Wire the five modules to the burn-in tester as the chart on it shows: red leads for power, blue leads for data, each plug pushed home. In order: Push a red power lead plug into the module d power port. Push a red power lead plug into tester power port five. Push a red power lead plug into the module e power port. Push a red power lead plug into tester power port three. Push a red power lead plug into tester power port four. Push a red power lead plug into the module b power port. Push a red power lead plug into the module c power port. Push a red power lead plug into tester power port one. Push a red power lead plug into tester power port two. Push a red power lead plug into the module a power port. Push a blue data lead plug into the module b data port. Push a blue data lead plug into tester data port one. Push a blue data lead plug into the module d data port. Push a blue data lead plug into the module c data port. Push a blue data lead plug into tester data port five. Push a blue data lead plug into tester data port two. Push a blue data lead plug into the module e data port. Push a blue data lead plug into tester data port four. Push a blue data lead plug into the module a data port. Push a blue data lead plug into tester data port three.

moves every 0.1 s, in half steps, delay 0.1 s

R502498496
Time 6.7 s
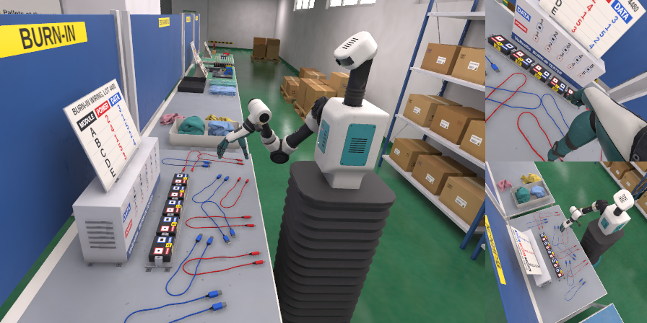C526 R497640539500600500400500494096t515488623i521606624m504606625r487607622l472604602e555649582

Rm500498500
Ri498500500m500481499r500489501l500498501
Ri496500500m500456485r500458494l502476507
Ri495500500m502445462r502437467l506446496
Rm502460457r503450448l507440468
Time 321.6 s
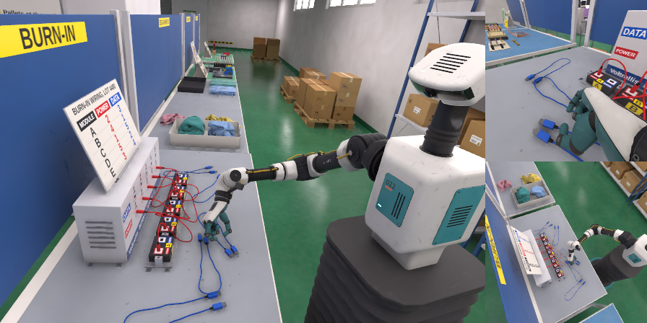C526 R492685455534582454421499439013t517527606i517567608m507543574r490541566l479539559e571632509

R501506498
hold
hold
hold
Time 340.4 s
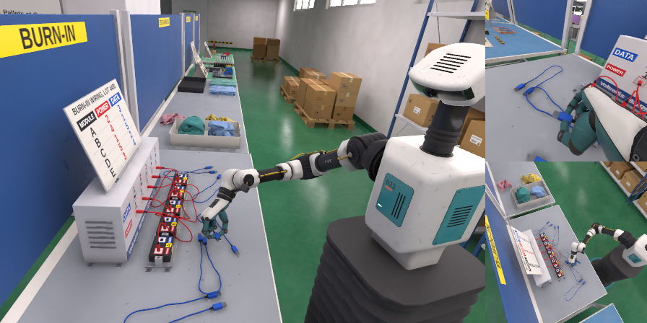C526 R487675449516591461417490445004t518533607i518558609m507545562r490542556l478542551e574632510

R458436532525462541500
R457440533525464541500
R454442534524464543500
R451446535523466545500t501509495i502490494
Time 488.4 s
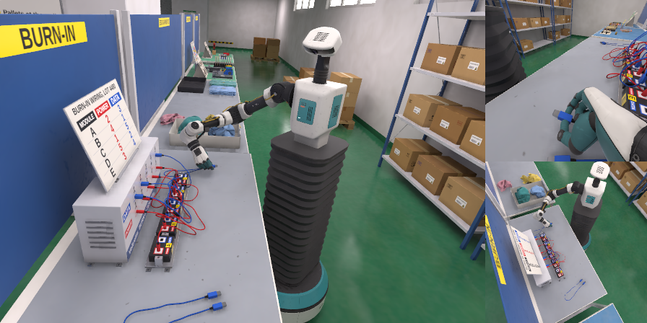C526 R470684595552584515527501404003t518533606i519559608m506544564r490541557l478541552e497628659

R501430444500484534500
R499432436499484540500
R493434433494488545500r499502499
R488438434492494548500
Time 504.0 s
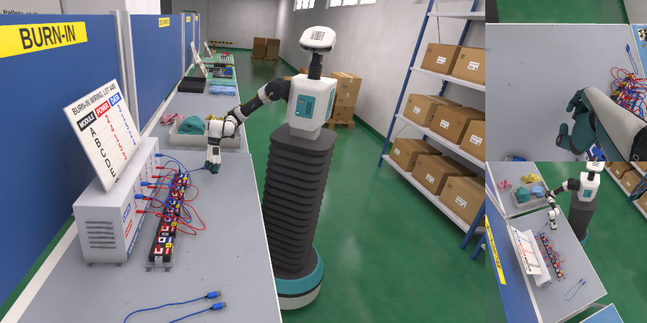C526 R468682584473592528540537416013t517527607i518567608m506543574r490540566l479539560e489633666

R470506554521512436500
R459504550513510434500
R453504545506508435500
R449504538498506442500
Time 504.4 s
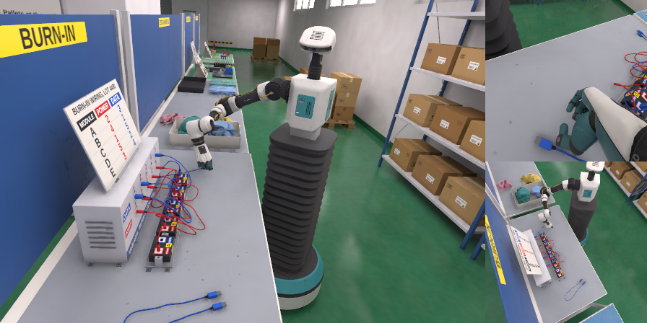C526 R461683595515591539548527417013t517527607i518567608m506543574r490540566l479539560e480622663

R451504532491504445500
R456504526488502455500
R463506521486500463500
R477510513490500476500
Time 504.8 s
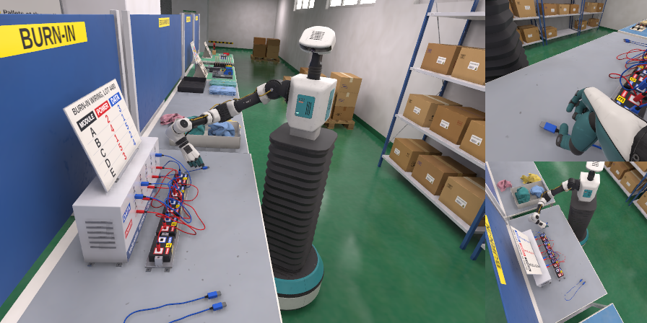C526 R454684600542585532552507415013t517527607i518567608m506543574r490540566l479539560e479627654

R489512508
R497510505501500498500
hold
R502498501
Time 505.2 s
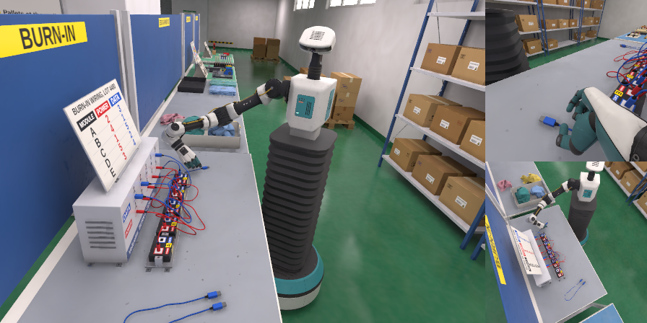C526 R451687601549582530552500415013t517527607i518567608m506543574r490540566l479539560e479630645

hold
hold
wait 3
R505494503
hold
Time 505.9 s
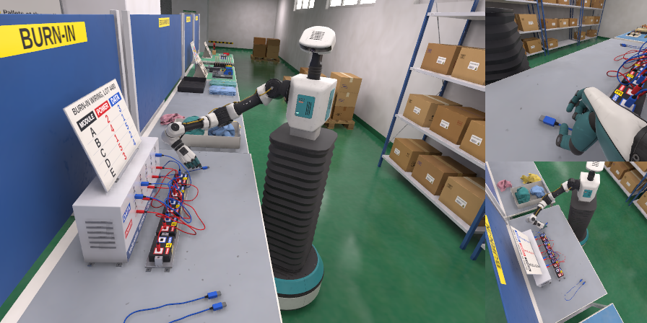C526 R451686601549582530552500415013t517527607i518567608m506543574r490540566l479539560e479630645

hold
hold
R509500505
R517504511
R525508516
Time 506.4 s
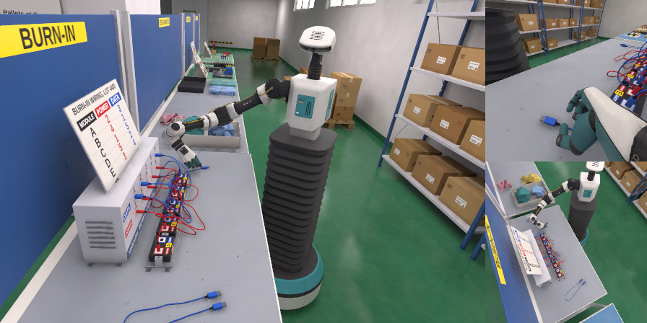C526 R452687602549582530552501415013t517527607i518567608m506543574r490540566l479539560e479629648

R531512519500502500500
R532518520
R529522518498502499500
R523522512
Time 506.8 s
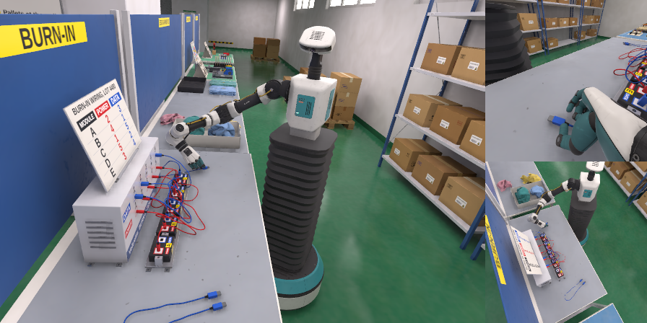C526 R457690605549582530551501414013t517527607i518567608m506543574r490540566l479539560e480628654

R514520508
R510514503
R504510500
R503506499
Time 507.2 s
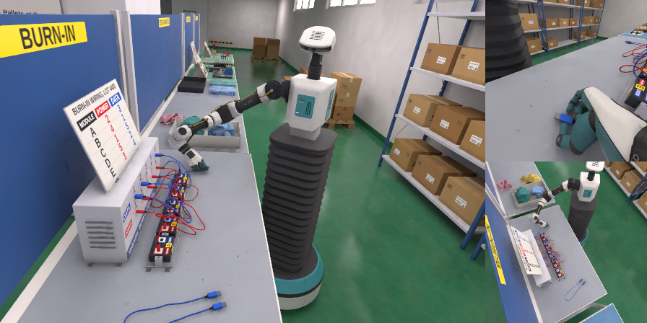C526 R460694607549582529551500414013t517527607i518567608m506543574r490540566l479539560e482630656

R503506499t500505500i500495500
R503506499
R504506502i500495500
R504506502i501495500
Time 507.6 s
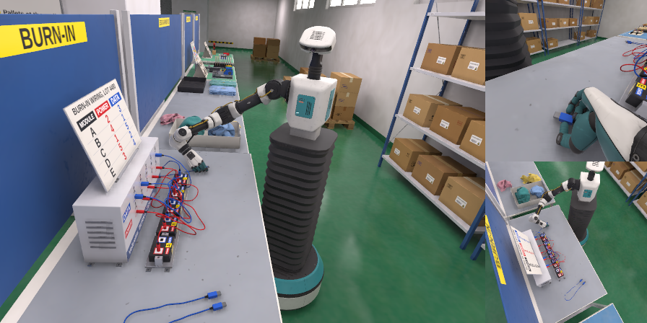C526 R460695607549582528551499414008t518530607i518564608m506543573r490540566l479539559e482630655

Rt500497500i501495500
Rt499496500i500495500
R504506502504502497500i500495500
Rt500506498i501495497m500500499r500501499l500500499
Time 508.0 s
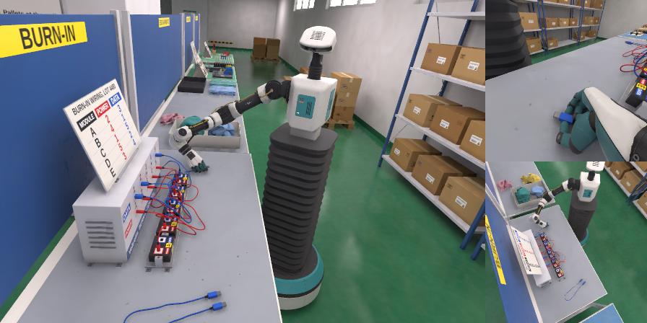C526 R460695607549583528551499414007t518529606i518558608m506543573r490540566l479539559e482630655

Rt501514495i502490493m500500497r500500497l500500497
Rt502520491i504485489
R504504502m500500497r500500497
Rm500500497r500500497l501501498
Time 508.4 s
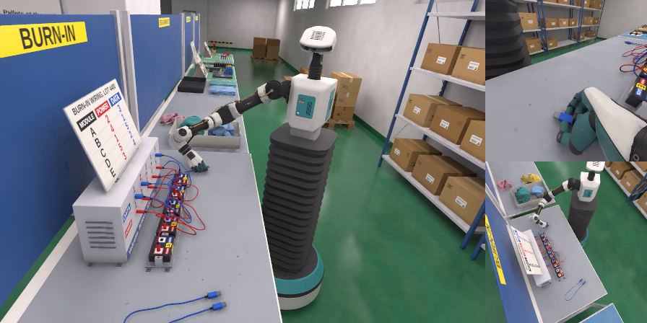C526 R460695607549583528551499414004t519532606i518558608m506543571r490540564l479539557e482631655

Rt501518490i504483489m500500497l501501498
Rm500500497r500500497l501501498
R503500504m500500497l500500498
R503494504m500500497r500501497l500500498
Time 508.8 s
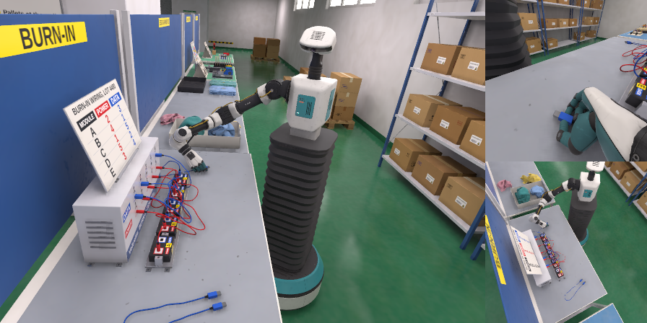C526 R460695606549582528551499414003t519532607i518558608m507544567r490540560l479540554e482631655

R504480502
R504464500m500501498r500501498l500501498
R503446499t500513493i503487492m500501498r500501498
R498432499t499508495i502491495r500501498l500501498
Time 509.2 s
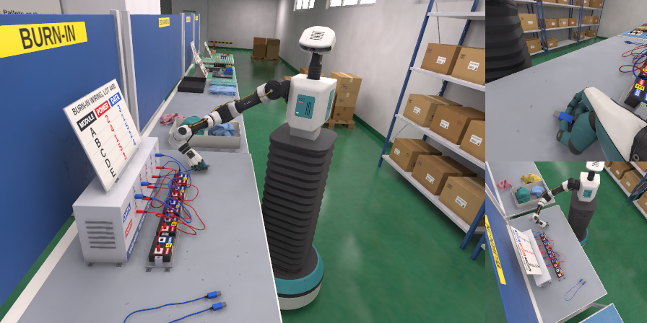C526 R460691607550582529551500414003t519533607i518558608m507544564r490541558l478541552e481626658

R489428494508508502500t499508496m500501499
R482432490519522506500r500501499
R475440487531534510500r500502499
R472448485536542513500
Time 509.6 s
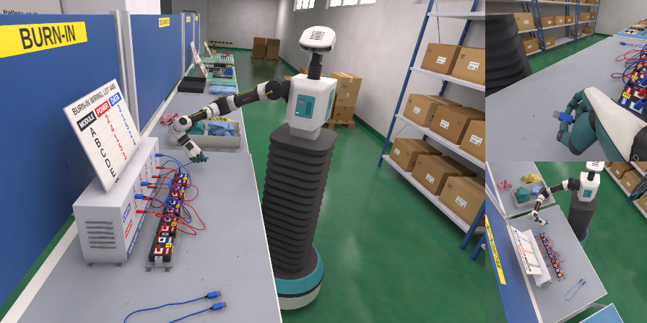C526 R457679606550581531542509410004t519533607i519558608m507545562r490542556l478542551e476615663

R469456481540544515500
R470464479542546514500
R470470477542546514500
R472474476542546514500
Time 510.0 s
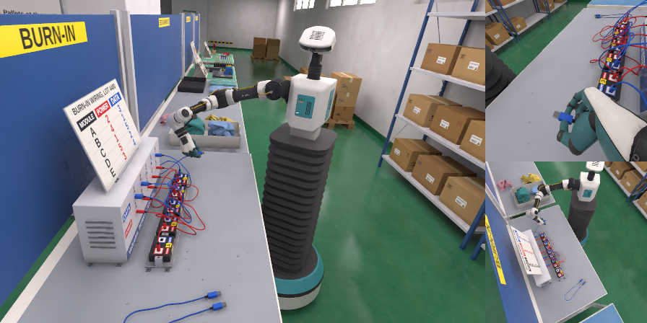C526 R451671603552577537517533407004t519533607i519558608m507545562r490543555l478542550e474610663

R478478479536542513500i501490494
R485482482530536512500i501491495
R491488488525526509500
R496492491518518505500
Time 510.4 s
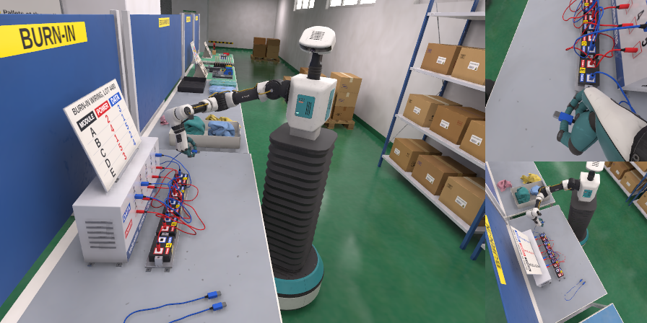C526 R446667599557572540487556418004t519533607i518558608m507545562r490543555l478542550e474613659

R500494496510510503500
hold
R502498501
R502498501
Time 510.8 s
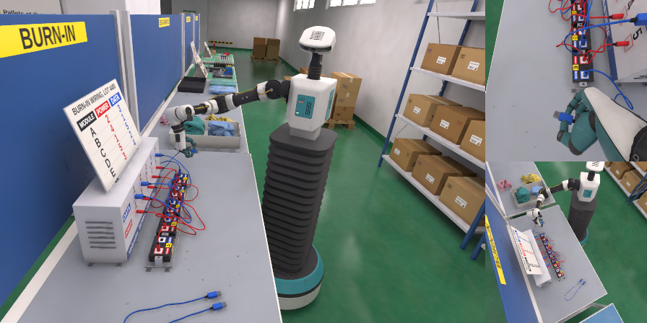C526 R446666598559570541479562424004t519533607i518558608m507545562r490543555l478542550e475616657

hold
hold
hold
B503504497
B508510492
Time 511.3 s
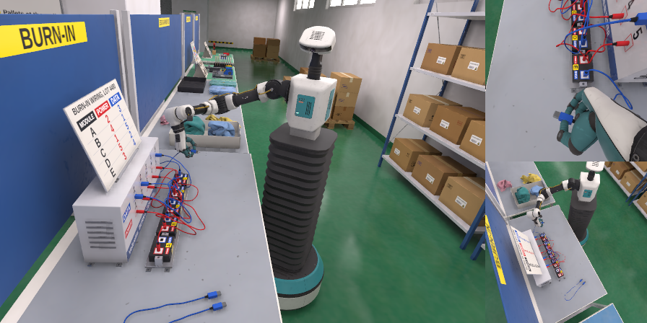C526 R445667598559570541479562424004t519533607i518558608m507545562r490543555l478542550e475617657

B514516487
B519523483
R503496495502500501500 B525529478
B530535473
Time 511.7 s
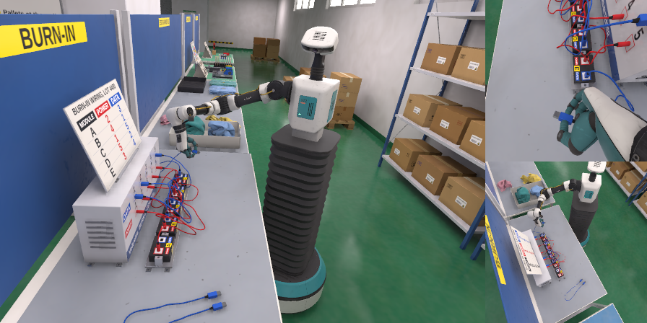C526 R448666596560570539476561425004t519533607i518558608m507545562r490543555l478542550e479617653

B534539469
B537543465
B541547462
R502498496 B544549461
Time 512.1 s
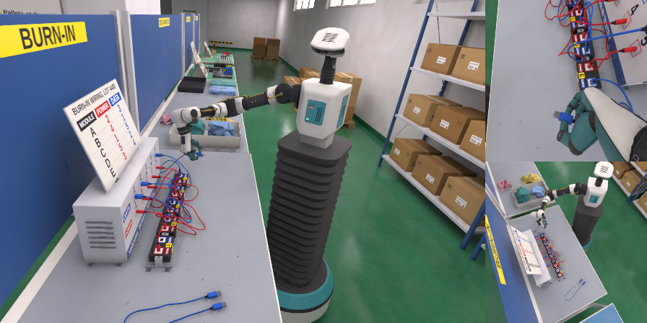C526 R455666588563570533469562428004t519533607i518558608m507545562r490543555l478542550e491616643

B547552458
B547553457
B548555456
B548555457
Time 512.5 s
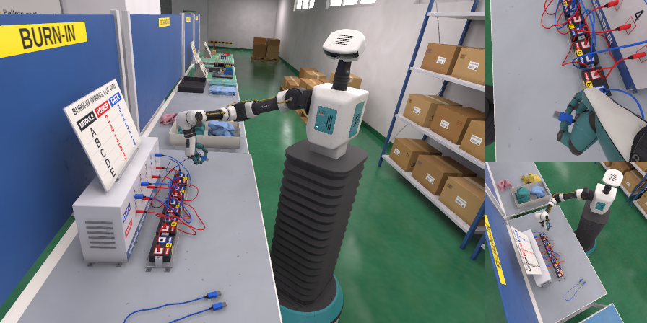C526 R463666576567570524460562432004t519533607i518558608m506545562r490543555l478542550e509617623

B547554457
Rt501507496 B545551459
B544550460
B541546463
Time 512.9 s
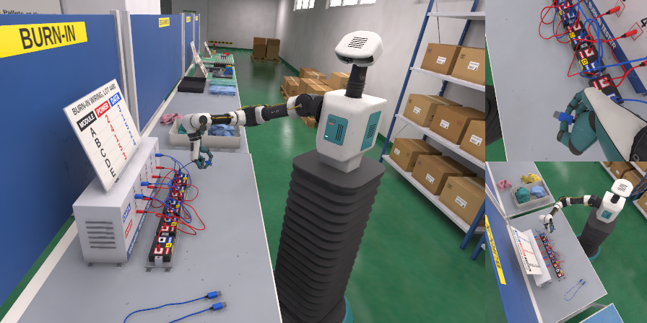C526 R470666565569570517452562437004t519533607i518558608m507545562r490543555l478542550e518617610

B538543465
B534538469
B529533474
B523528478
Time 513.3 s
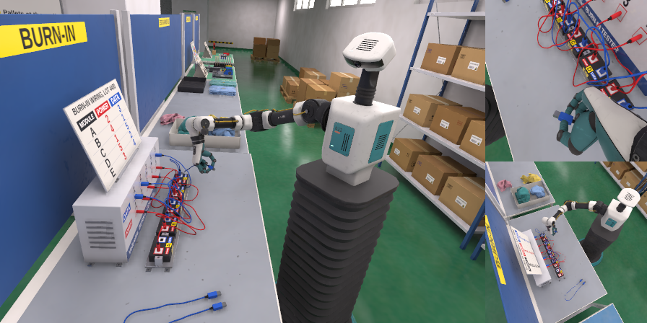C526 R474666554571570509446562443004t519533607i518558608m507545562r490543555l478542550e528617591

B518522483
B513516488
B508509493
hold
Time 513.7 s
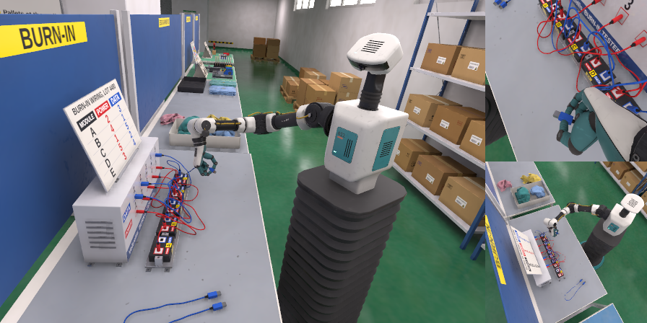C526 R475667549571570506443562446004t519533607i518558608m507545562r490543555l478542550e531617585

hold
hold
hold
hold
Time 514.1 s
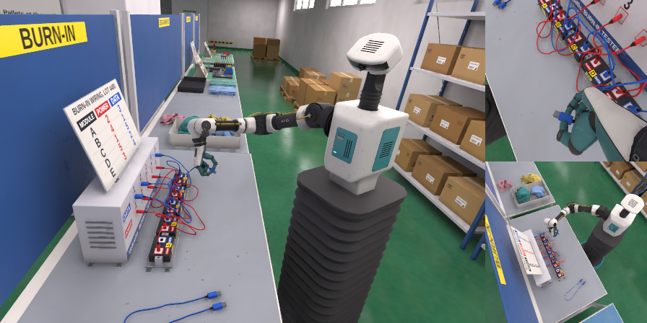C526 R475667549571570505443562446004t519533607i518558608m507545562r490543555l478542550e530617585

hold
hold
hold
R498490492503502504500
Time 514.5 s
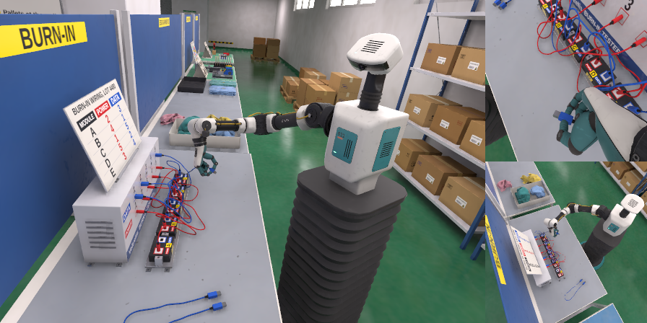C526 R475666549571570506443562446004t519533607i518558608m507545562r490543555l478542550e530617585

R493480485508504507500
R483466473513510514500
R474456463519518519500
R464446458520528527500
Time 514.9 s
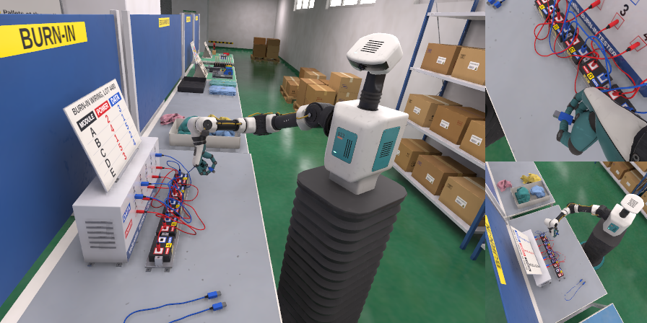C526 R473663546567574507437561452004t519533607i518558608m507545562r490543555l478542550e529617584

R459442459519538531500t500508496i502490493
R453442465517548532500t500507497i502490494
R451446469512554532500t500508496
R450452475507558529500t501510495i503488492
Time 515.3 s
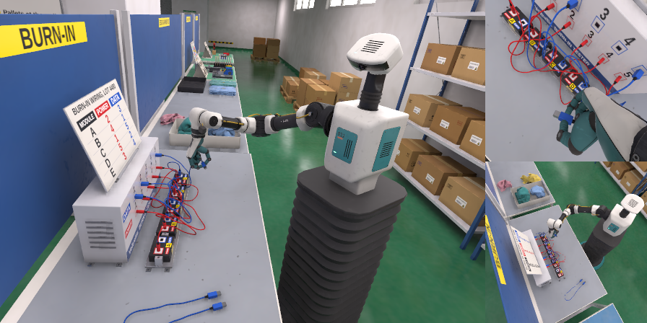C526 R464654539554584502418552475004t519532607i518558608m507545562r490543555l478542550e528618582

R449456481503560529500t501512494i503487491
R450460487501562528500t501514493i502485490
R450464491499566527500t501515492i501483489
R451472494496566525500t501517491i503482488
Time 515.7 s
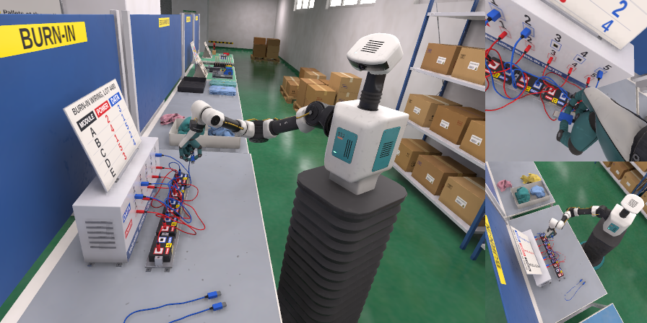C526 R452645534531594484407533518004t519533607i519558608m507545562r490543555l478542550e525625573

R452478496494568524500
R453486499494568524500
R453492502494570524500
R457500504496570525500
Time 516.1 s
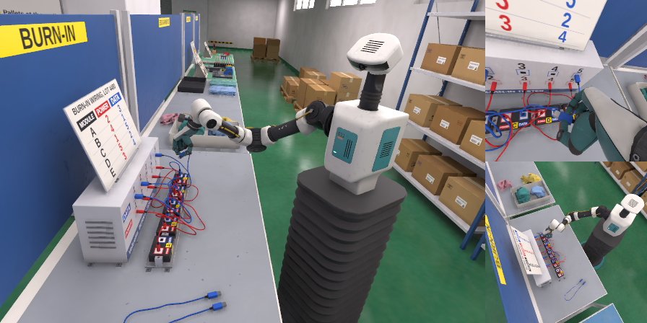C526 R441641533504596471421521558004t519533607i519558608m507545562r490543555l478542550e522632560

R457506504496572525500
R461516501498570524500
R462524498503570524500
R464532492506566526500
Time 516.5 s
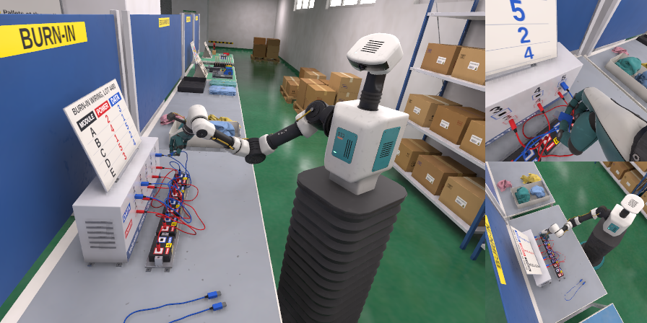C526 R432643534479594472449514585004t519533607i519557608m506545562r490543555l478542550e521637548

R464538483509560525500
R469538478511548522500
R472532476511534517500
R477522483509518512500t501515492i503484489
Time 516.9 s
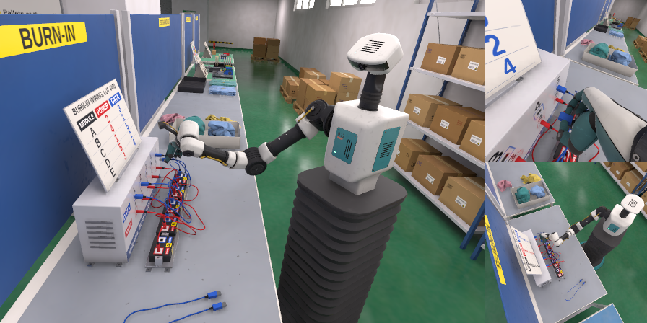C526 R423651532454589492488503599004t519533607i519557608m506545562r490543555l478542550e520640526

R482512490t501514493i503485490
R492504498t501509496i502489493
Rt501507496i502491494
hold
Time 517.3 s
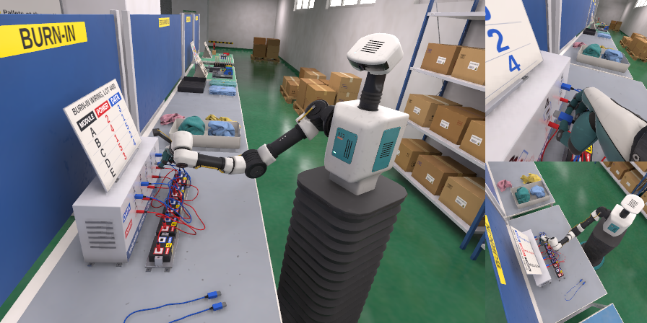C526 R419653530451587497494500600004t520532607i519557608m507545562r490543555l478542550e519639523

R503496499500502500500t500507497
hold
hold
hold
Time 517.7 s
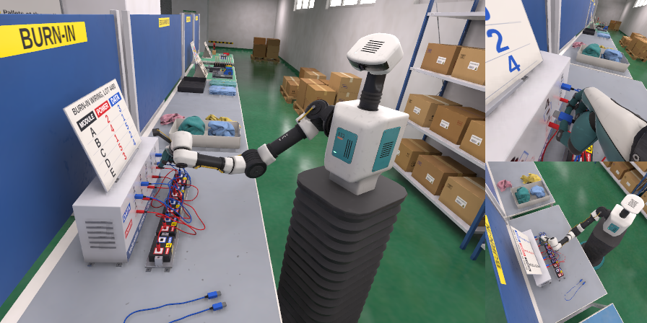C526 R419653530451587497495500600004t520532607i519558608m506545562r490543555l478542550e519639523

R497496501508494498500
R490494501515490494500
R489494499513490493500
R492494498
